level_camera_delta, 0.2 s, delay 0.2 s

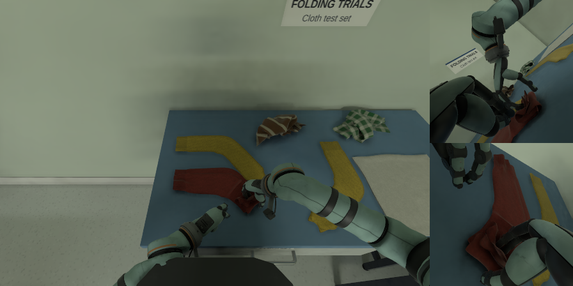R 127 615 256, 13 98 -15, -68 20 70, 39, tips 13 14 105, 18 65 106, 4 65 106. L 31 582 197, 44 79 43, -57 61 -55, 0, tips 11 -38 101, 20 -40 105, 3 -42 105. Base. Head 0 48. Camera 1444, 0 78 63, 100 0 0

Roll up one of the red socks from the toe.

R503501498511501510501t500500500i500500500m500500500 L500500500500500500501t499501500i500501500m500501500 B500500500
